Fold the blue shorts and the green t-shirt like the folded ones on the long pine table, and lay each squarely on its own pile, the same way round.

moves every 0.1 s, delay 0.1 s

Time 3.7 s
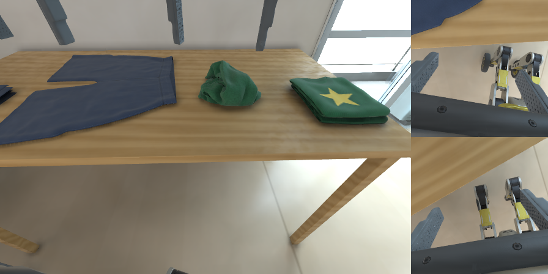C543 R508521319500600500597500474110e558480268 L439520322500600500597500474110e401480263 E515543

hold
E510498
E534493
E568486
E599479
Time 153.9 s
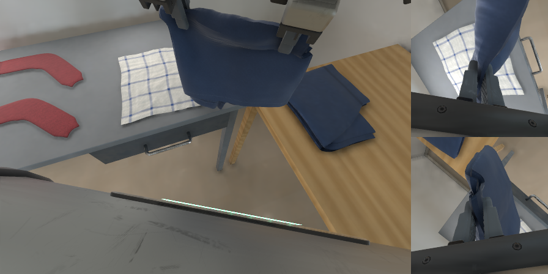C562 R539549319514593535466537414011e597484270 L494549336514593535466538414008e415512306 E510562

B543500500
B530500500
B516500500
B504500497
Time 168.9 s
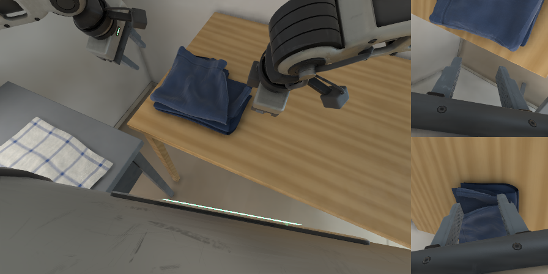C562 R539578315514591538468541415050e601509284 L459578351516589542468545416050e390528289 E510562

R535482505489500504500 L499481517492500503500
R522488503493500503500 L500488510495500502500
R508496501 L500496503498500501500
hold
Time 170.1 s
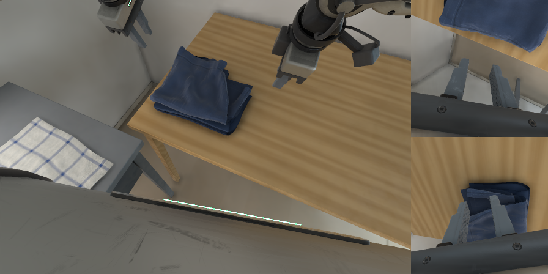C562 R545576328504595531467530411030e608510278 L464577365513593533467536413031e400527300 E510562

R470517543508497506500 L518520528502500500500
R471518542508497506490 L517520527502500500490
R472518541508497506500 L516521525502500499500
R475518539508497505489 L515520523502500499489
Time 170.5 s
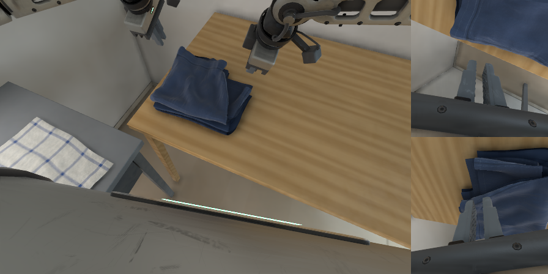C562 R533584346495591540467537413011e598517287 L471585377513593535467538414011e410532307 E510562

R477517537508497505500 L514519522502500499500
R480518534507497505500 L512518520502500499500
R484519532505497505500 L510518517
R486520532503498504500 L509517515
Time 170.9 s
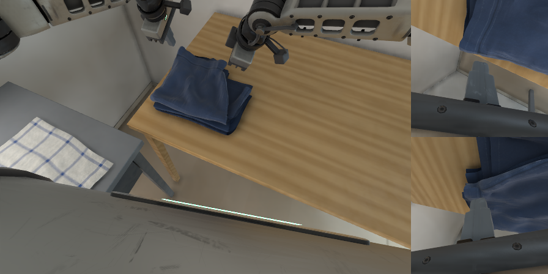C562 R524591361487586549468543415000e589525293 L477594386515592537467540414000e419536312 E510562

R488520531502499503500 L509516514
R489520528502499503500 L508515513
R491520524502499503500 L507515511
R494519518502499502500 L505516508
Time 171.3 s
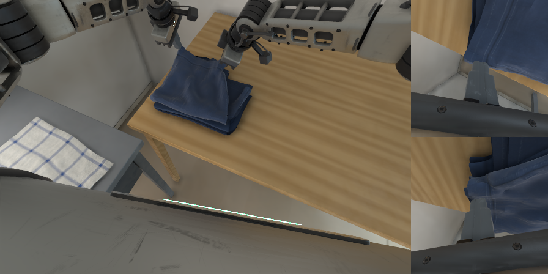C562 R519600374482584550468543416000e579533296 L480601391515592537467540414000e428540314 E510562

R497518511501499501500 L503516505
R499517505 L501516503
R499516502 L501516501
R500516501 L500516501
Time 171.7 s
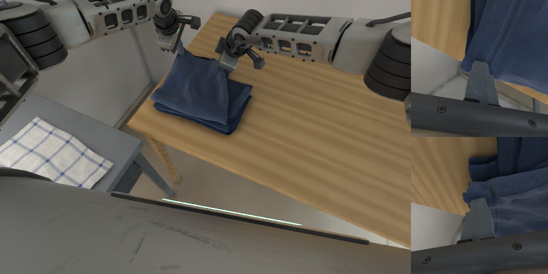C562 R517608378480584551468544416000e573539297 L482607394515591538467540415000e433543315 E510562

R500516501 L500516501
R500515501 L500516501e506504500
R500515501 L501516501
R500512501 L500512500
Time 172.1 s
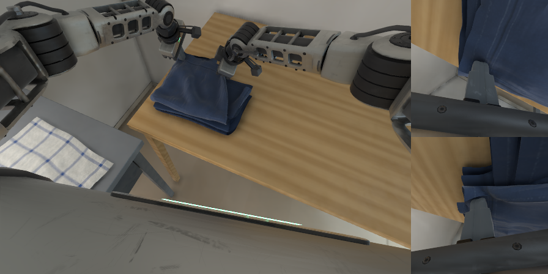C562 R517614378480584551468544416000e570544296 L482614394515591538467540415000e435546314 E510562

L500507500
hold
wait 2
R501502500 L500502500
R500504500 L500504500
